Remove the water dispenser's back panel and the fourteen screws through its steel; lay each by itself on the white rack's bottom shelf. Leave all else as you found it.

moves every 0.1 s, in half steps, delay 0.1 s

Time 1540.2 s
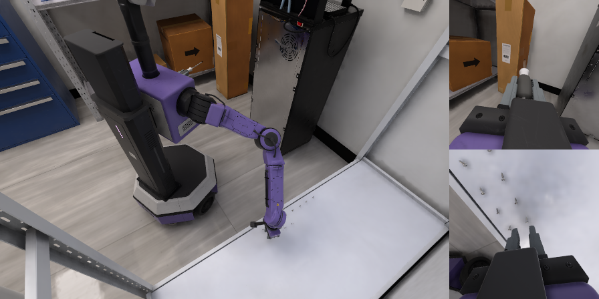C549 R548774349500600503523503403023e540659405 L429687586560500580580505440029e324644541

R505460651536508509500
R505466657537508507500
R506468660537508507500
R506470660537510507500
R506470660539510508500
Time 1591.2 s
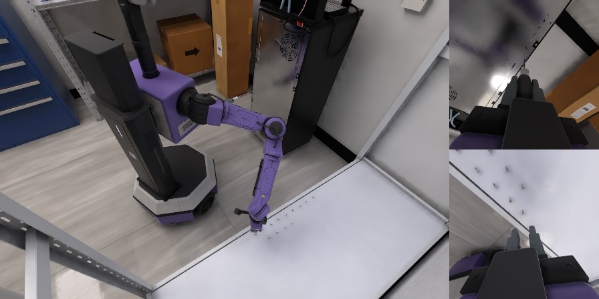C549 R529764351500600500493500400023e544651410 L504727560586499551452534581030e383688537

L500500500619500568500e499500502
L500500500620500569500
L500498500622500570500e497502500
L500498500622500570500
L500500500620500569500e498500499
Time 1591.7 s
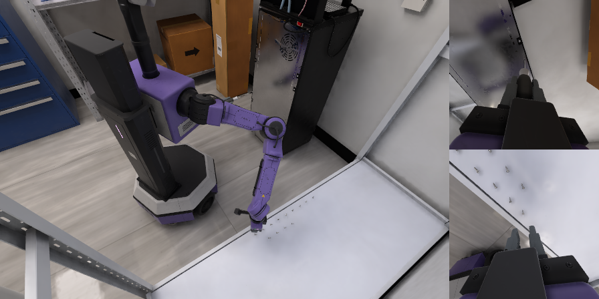C549 R529764351500600500494500400023e544651410 L504727560586499550458443571030e383688537

L500500500620500569500
L500500500620500569500e498500499
L500500500622500570500
L500498500622500570500
L502498501620500569500e500500500
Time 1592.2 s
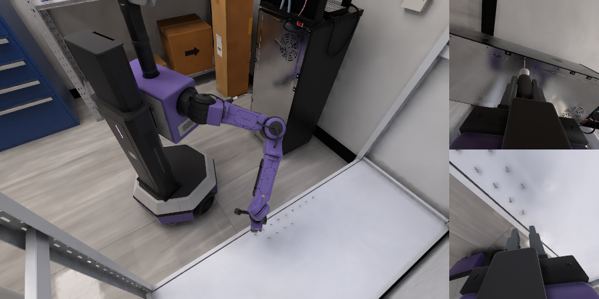C549 R529764351500600500494500400023e544651410 L504727560587500550499400501030e382688537

L500498500620500569500
L500500500620500569500
L500500500622500570500e501500498
L500500500622500570500
L500500500622500570500
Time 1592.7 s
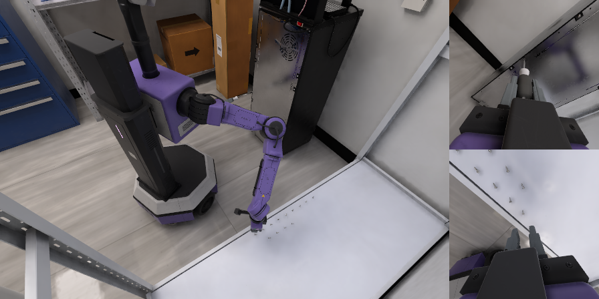C549 R529764351500600500494500400023e544651410 L504727561586501550541442430030e383687538

L500500500620498569500e501502498
L500500500620500569500
L500498500620500569500e501502498
L500498500621500572500
L502498501616500569500
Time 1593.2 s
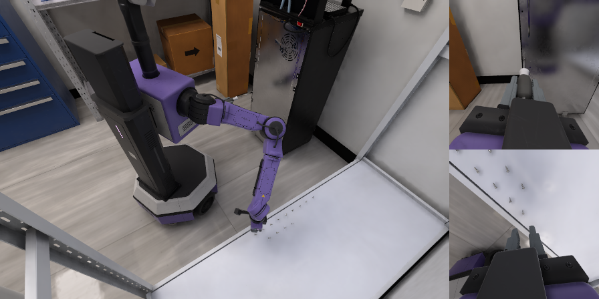C549 R529764351500600500494500400023e544651410 L504727560586501551548533419030e383687538

L503500502595500556500e506500499
L506500505570500540500
L505500504541500522500
hold
hold
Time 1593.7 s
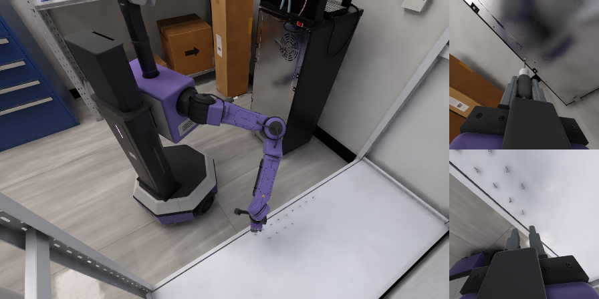C549 R529764351500600500494500400023e544651410 L504727561586500552529582451030e384687538

L503498502502500501500
hold
hold
L505498504460500476500
L508498503421500453500e504502498
L508498503387500434500e504502498
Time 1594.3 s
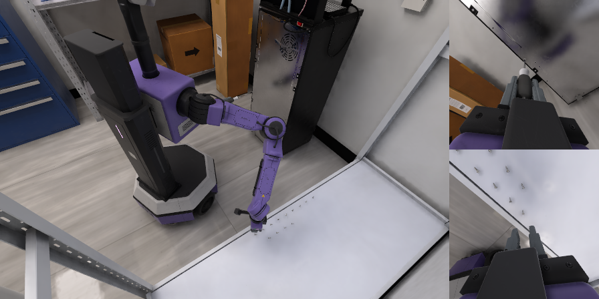C549 R529764351500600500494500400023e544651410 L504727561586500552530581450030e384687538

L506498505373500426500e502502497
L506498505370500424500e503500500
L506498505368500423500e503500500
L506498505368500423500e503500500
L506498505367500421500e503500500
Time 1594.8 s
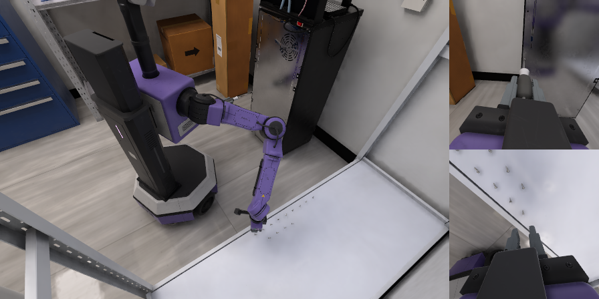C549 R529764351500600500494500400023e544651410 L504727561586501551551502414030e383687537

L506498505367500421500e503500500
L506498505367500421500e504500498
L506498505367500421500e504500498
L506498505367500421500e504500498
L506498505368500423500e504500498
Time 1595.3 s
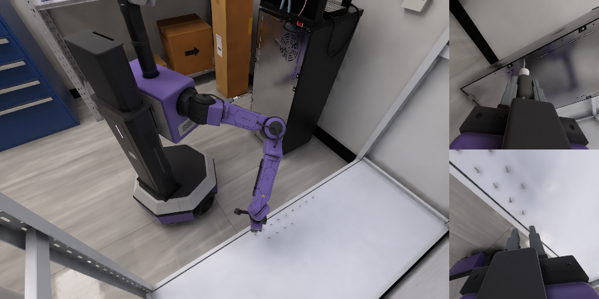C549 R529764351500600500494500400023e544651410 L504727560586500551527415455030e383688537

L505498506367500424500e503500500
L505498506367500424500e503500500
L505498506366500423500e504500501
L506498505366500423500e506500499
L506498505366500423500e506500499
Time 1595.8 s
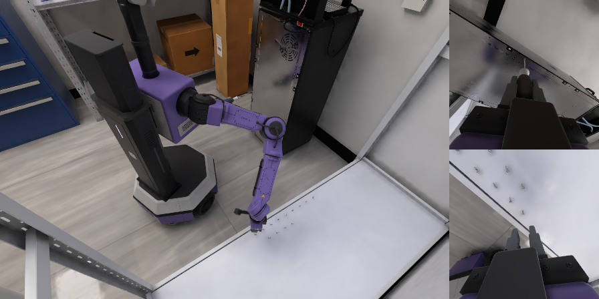C549 R529764351500600500494500400023e544651410 L504727560586499550477411539030e383688537

L506498505366500423500e506500499
L506500505367500424500e506500499
L506500505367500424500e506500499
L506500505367500424500e506500499
L506500505366500423500e506500499
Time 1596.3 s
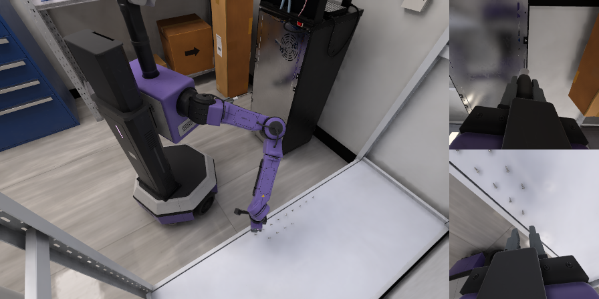C549 R529764351500600500494500400023e544651410 L504727560586499551449493586030e383688537

L505500504375500427500e503500500
L502498501413500450500
L498498499460500476500
L496498499502500501500
L498500499528500515500
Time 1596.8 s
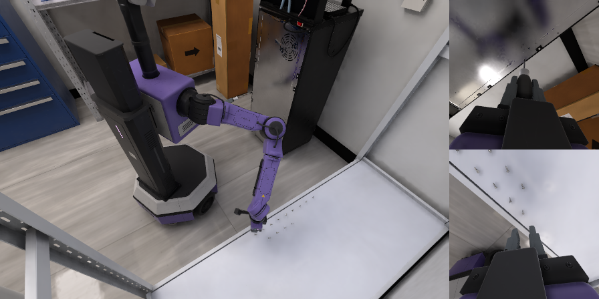C549 R529764351500600500494500400023e544651410 L504727560586499552462567564030e383688536

L498498499559500535500e498500499
L500500500587500550500
L500498500608500563500e497500498
L500500500617500567500
L500500500620500569500
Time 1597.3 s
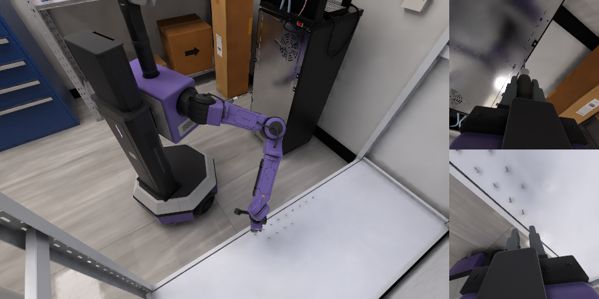C549 R529764350500600500493500400023e544651410 L504727560586499551451525583030e383688537

L500500500620500569500e499500502
L500498500620500569500
L500498500620500569500e496502499
L500498500622500570500
L500500500622500570500
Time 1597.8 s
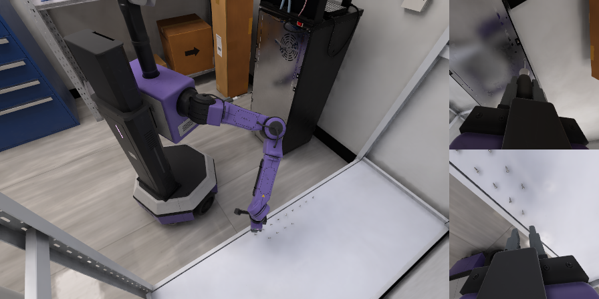C549 R529764351500600500494500400023e544651410 L504727560586499551461436566030e382688537

L500500500622500570500e500500500
L500500500620500569500
L500500500620500569500
L502498501620500569500e498500499
L500498500622500570500
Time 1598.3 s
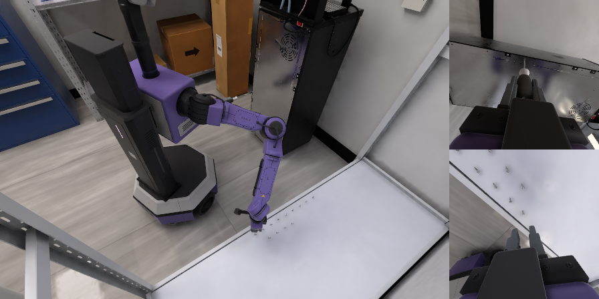C549 R529764351500600500494500400023e544651410 L504727560586500550504400493030e382688537

L500498500622500570500
L500500500622500570500e501500498
L500500500620500569500
L500500500620500569500
L500498500620498569500e501502498
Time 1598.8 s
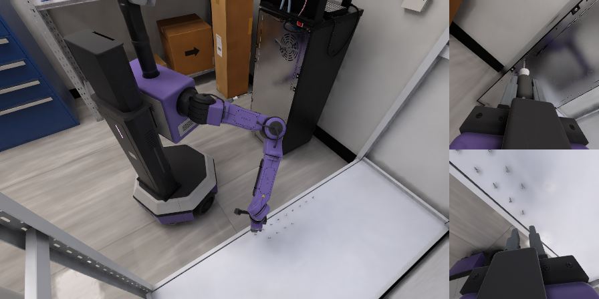C549 R529764351500600500494500400023e544651410 L504727560586501550544450425030e382687537

L500498500622500570500
L500498500622500570500
L500500500622500570500e503500500
L502500501617500567500
L503500502595500556500
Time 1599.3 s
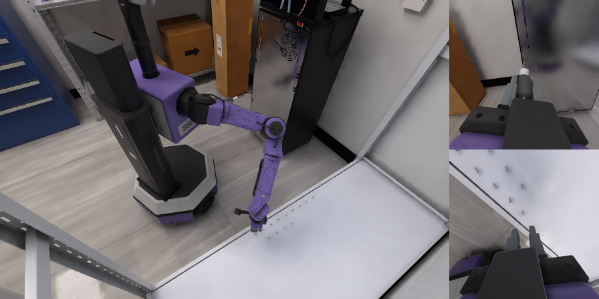C549 R529764351500600500494500400023e544651410 L504727560586501551546542422030e383687538

L506498505568500539500
L505498504540500524500
hold
hold
L503500502
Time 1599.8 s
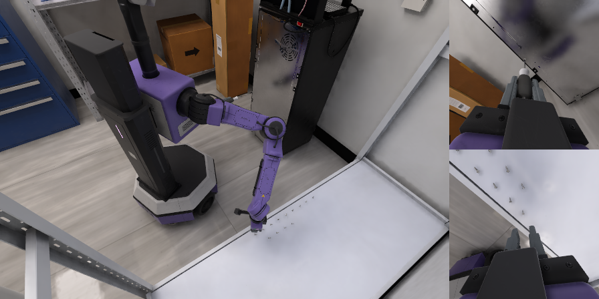C549 R529764351500600500494500400023e544651410 L504727561586500552529583452030e384687538

hold
hold
L505498504460500476500e502504494
L508498503421500453500
L508498503387500434500e502504494
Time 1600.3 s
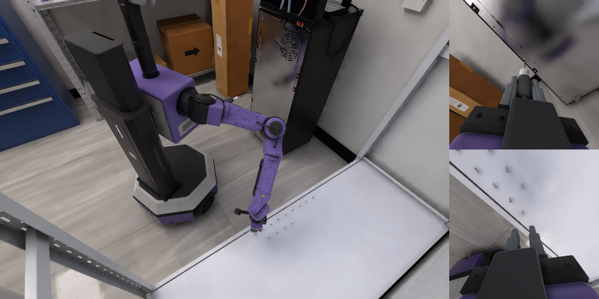C549 R529764351500600500494500400023e544651410 L504727561586500552533577446030e384687538

L506498505373500426500e502504497
L506498505368502423500e501502498
L506498505368500423500e503500500
L506498505368500423500e503500500
L506498505368500423500e503500500
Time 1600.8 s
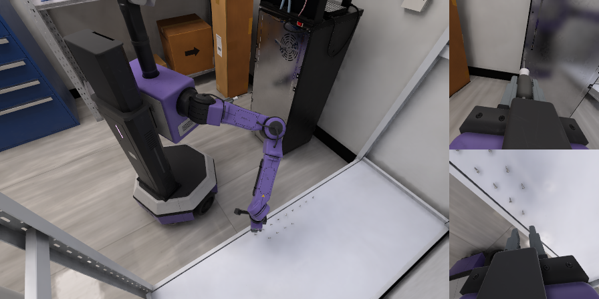C549 R529764351500600500494500400023e544651410 L504727560586500551551491414030e383688537

L506498505367500421500e503500500
L506498505367500421500e503500500
L506498505367500421500e503500500
L506498505367500421500e503500500
L505498506368500423500e503498500
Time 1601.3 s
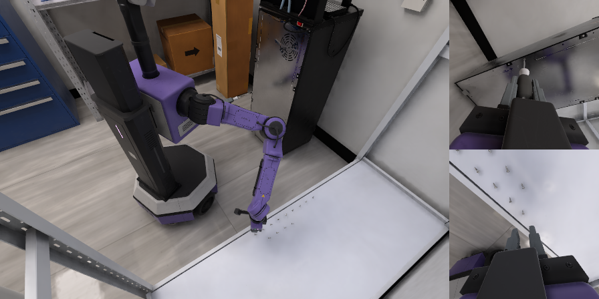C549 R529764351500600500494500400023e544651410 L504727560586500551522410462030e383688537

L505496506367500424500e503498500
L505498506367500424500e504498498
L506498505366500423500e506500499
L506500505367500421500e506500499
L506500505366500423500e506500499
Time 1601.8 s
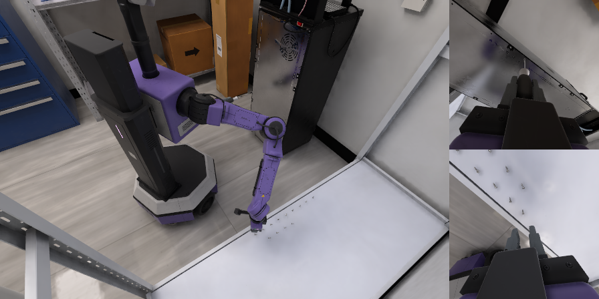C549 R529764351500600500494500400023e544651410 L504727560586500550472416547030e383688537

L506498505366500423500e506500499
L506498505367500424500e506500499
L506500505367500424500e506500499
L506500505367500424500e506500499
L506500505366500423500e506500499
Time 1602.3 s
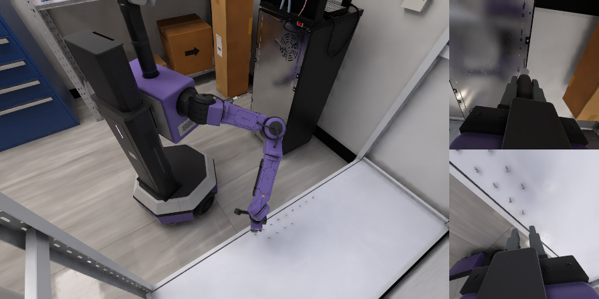C549 R529764351500600500494500400023e544651410 L504727560586499551449503586030e383688536

L505498504375500427500e503500500
L502498501413500450500
L498498499460500476500
L496500499502500501500
L498500499530500517500
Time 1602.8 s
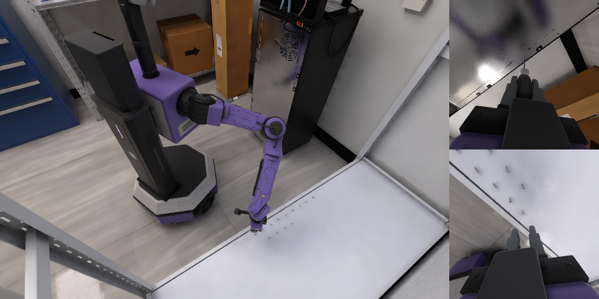C549 R529764351500600500493500400023e544651410 L504727560586499552462567564030e383688536

L498500499561500534500e498500499
L500500500587500550500
L500498500606500562500e498502499
L500498500614500567500
L500498500620500569500e497500500
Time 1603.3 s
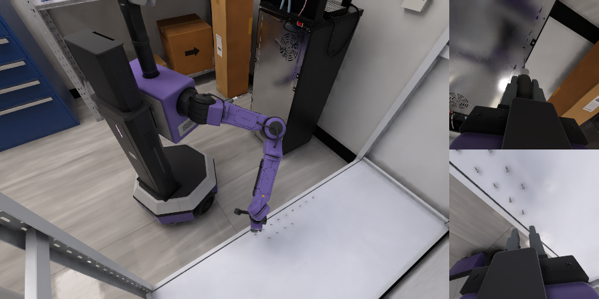C549 R529764351500600500494500400023e544651410 L504727560586499551450516585030e382688536

L500500500620500569500
L500500500622500570500e498500499
L500500500622500570500
L500500500622500570500e497500500
L500500500620500569500
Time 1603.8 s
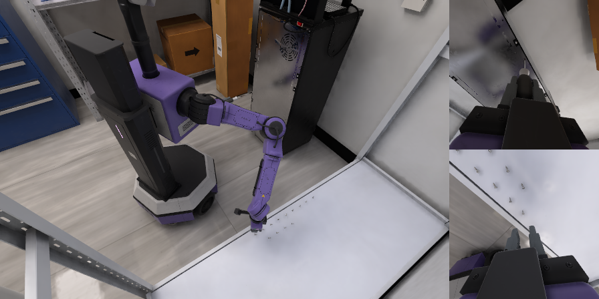C549 R529764351500600500494500400023e544651410 L504727560586499551464429560030e382688537

L500500500620500569500e497500500
L500498500619500571500
L500498500619500571500e498500499
L500498500620500569500
L500500500622500570500e501500498
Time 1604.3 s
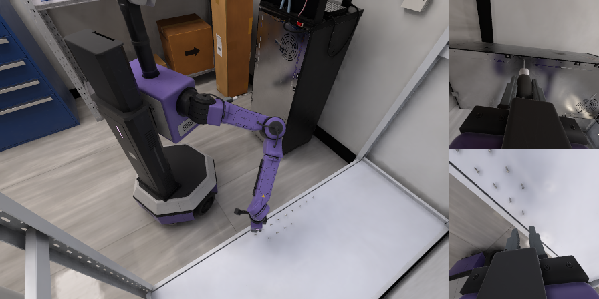C549 R529764351500600500494500400023e544651410 L504727560586500550509402485030e382688537

L500500500622500570500
L500500500622500570500e501502498
L500500500620500569500
L500500500620500569500
L500498500620500569500e500500500
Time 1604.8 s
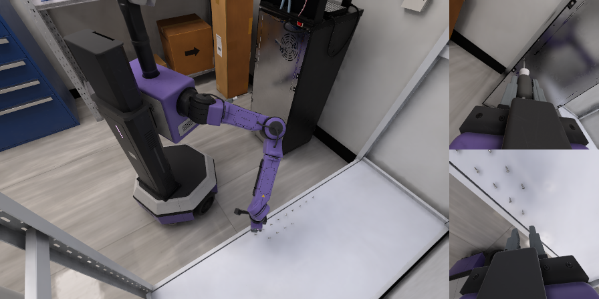C549 R529764351500600500494500400023e544651410 L504727560586501551546458422030e382688537

L500498500622500570500
L500498500622500570500
L500500500622500570500e501502498
L502500501617500567500
L503498502595500556500
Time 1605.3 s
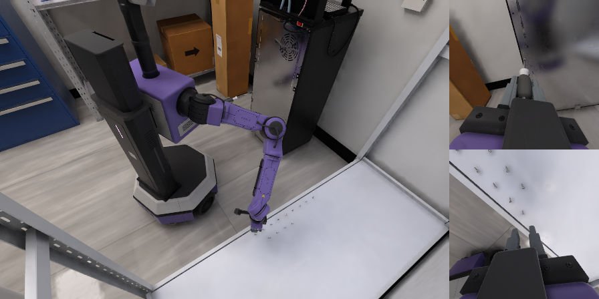C549 R529764351500600500494500400023e544651410 L504727560586501551544550426030e382687537

L506498505568500539500
L505498504540500524500
hold
hold
L503500502
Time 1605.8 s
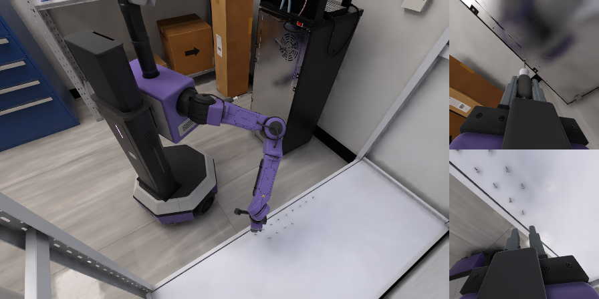C549 R529764351500600500494500400023e544651410 L504727560586500552529583452030e383687538

hold
hold
L505500504465500480500e502504497
L506500505432500461500
L506498505405500444500
L506498505394500438500e502500497
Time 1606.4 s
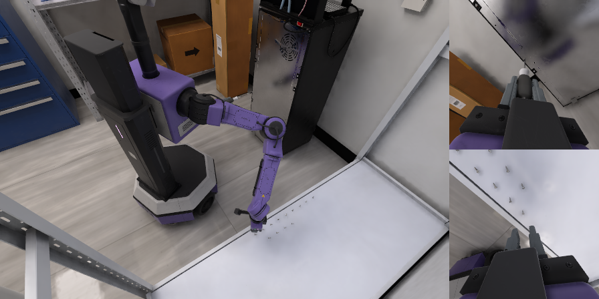C549 R529764351500600500494500400023e544651410 L504727560586500552535574442030e383688537

L506498505389500435500e502500497
L506498505389500435500e501502496
L506498505387500434500e503500500
L506498505387500434500e503500500
L506498505387502434500e503500500
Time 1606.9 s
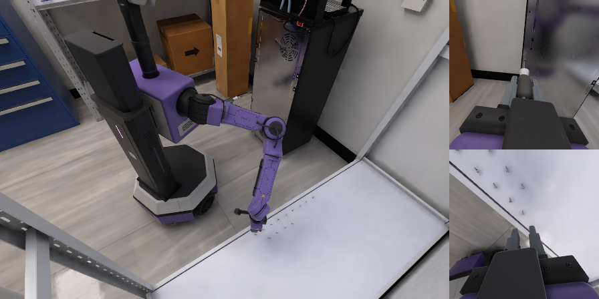C549 R529764351500600500494500400023e544651410 L504727560586501551551500414030e383688537

L505498506392502437500e503500500
L505498506422500454500e504500501
L506498505454500474500
hold
hold
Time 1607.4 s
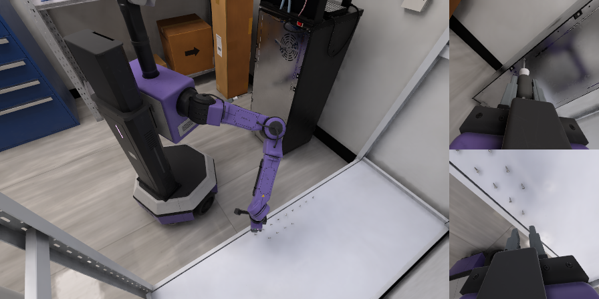C549 R529764351500600500494500400023e544651410 L504727560586500551538434435030e382688537

hold
hold
R505498548507498497500 L499498502498500499500
R510496596514498495500 L491498496
R513492635519498494500 L472498485
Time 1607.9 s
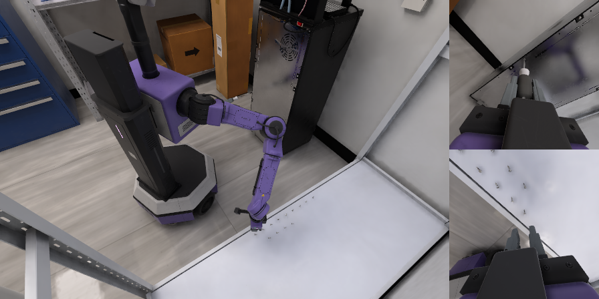C549 R529764354500600502494502400023e544651410 L504727560586501551538432437030e382688537

R514490648519498494500 L454500474506500502500
R515488651522496494500 L460500476536500521500e462502498
R515490654522496494500 L477500488576500542500e478502496
R515490654522496494500 L492500497606500562500e492502497
R515490654522496494500 L494498498614500565500e496502499
